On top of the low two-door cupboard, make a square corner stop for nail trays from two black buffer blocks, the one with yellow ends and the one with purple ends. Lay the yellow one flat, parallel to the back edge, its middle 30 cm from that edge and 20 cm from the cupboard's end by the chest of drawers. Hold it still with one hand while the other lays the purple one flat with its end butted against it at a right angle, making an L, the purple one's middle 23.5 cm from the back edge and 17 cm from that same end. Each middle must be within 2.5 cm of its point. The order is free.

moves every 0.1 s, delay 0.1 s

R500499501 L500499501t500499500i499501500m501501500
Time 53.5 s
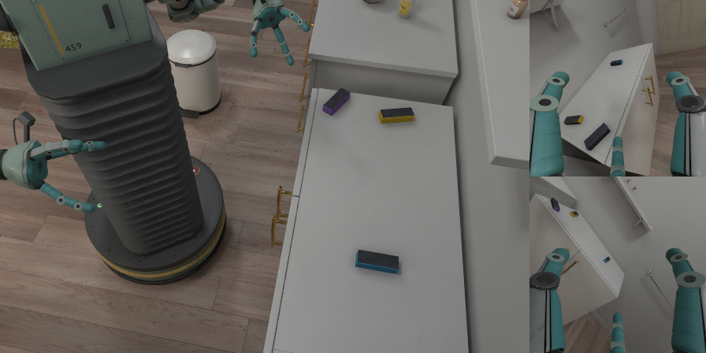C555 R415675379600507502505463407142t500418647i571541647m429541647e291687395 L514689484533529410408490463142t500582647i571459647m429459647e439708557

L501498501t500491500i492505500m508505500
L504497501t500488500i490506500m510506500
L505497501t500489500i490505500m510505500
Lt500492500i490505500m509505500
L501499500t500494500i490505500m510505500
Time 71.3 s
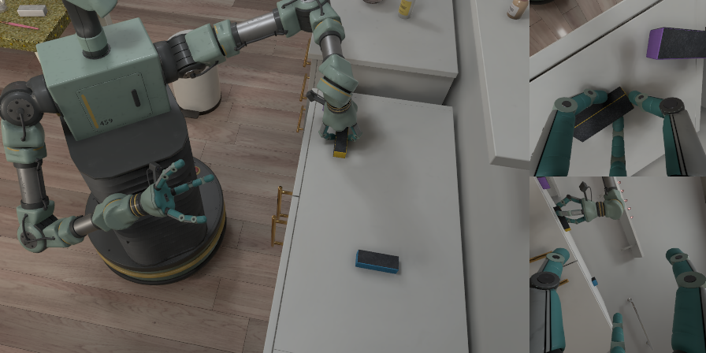C555 R462726401590458505474437426142t500418647i571541647m429541647e344780398 L556735452521596521514476596037t500526647i523488646m476487647e534677509

R557484527483505494500 Lt500503500i503498500m497498500
R557484527481505495500 L499496501t500504500i504498500m497498500
R556484527481504496500 L498491500t500507500i505496500m495497500
R556483527480504498500 L498481500500501499500i504497500m496497500
R556483527480504499500 L498472501500502500500
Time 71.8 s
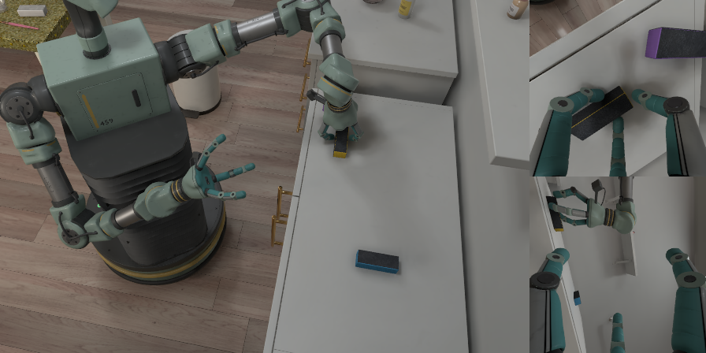C555 R488719412587452511464422448142t500418647i571541647m429541647e371779401 L556733452520596521514476596049t500533647i528484646m471484647e534677509

R556483527479504500500 L499464509501507500500i502499500
R556483527479503501500 L499460519503513501500
R553483526479502502500 L500466532504517501500e491493527
R548484523481501502500 L501477542504517501500e493507536
R540487520483501502500 L501489544503515501500
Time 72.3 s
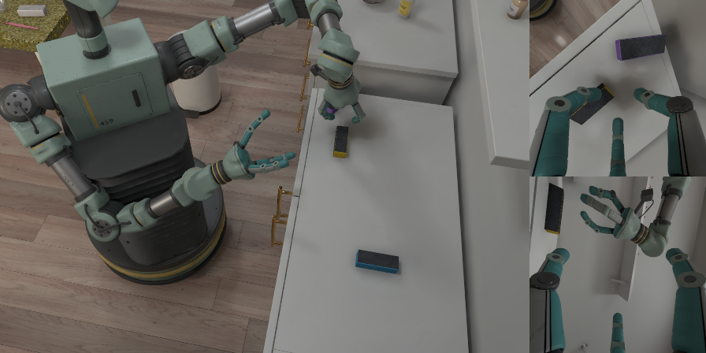C555 R514712424588458522463410477142t500418647i571541647m429541647e396765399 L556719459523595520529473592054t500535647i531483646m469483647e530670514

R526491513 L500495530503510501500
R511495506495501501500 L498497514502505500500
hold
hold
Re501502503
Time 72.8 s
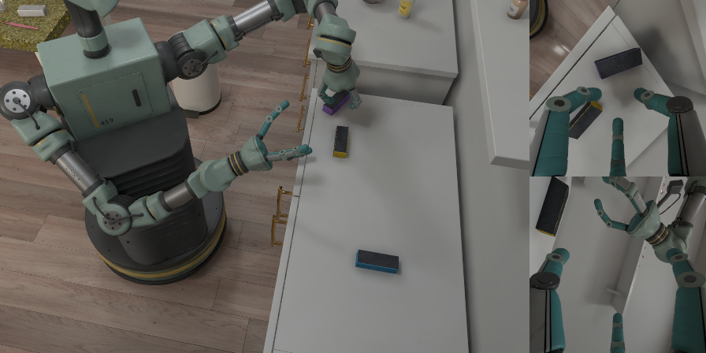C555 R523710428589463526464407489142t500418647i571541647m429541647e406755398 L557717468525595520540471587054t500535647i531483646m469483647e528674525

hold
hold
Re501502503
Re501503504
Re502503505 L499499501t500502500i501499500m499499500
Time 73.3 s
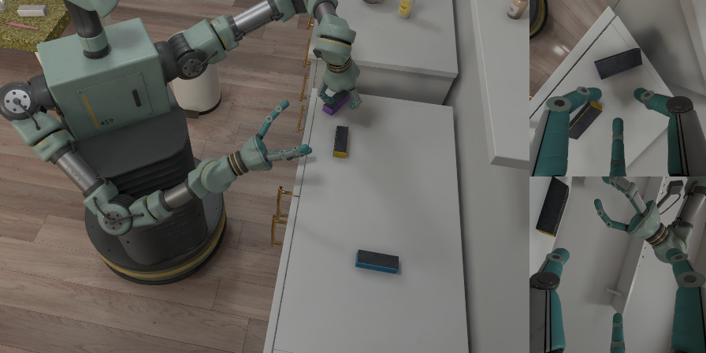C555 R523710428589463526465407489142t500418647i571541647m429541647e406756399 L557717469525595520540471587054t500535647i531483646m469483647e528674525

R507496504496500500500 L500499511501504500500t500504500i503498500m497498500
R520493510492500501500 L500501524502508500500
R530489515488500501500 L500502535503512501500e489507531
R533489517487500502500 L500504538503513501500e484501534
R531489515487500502500 L500504537503513501500e480495533
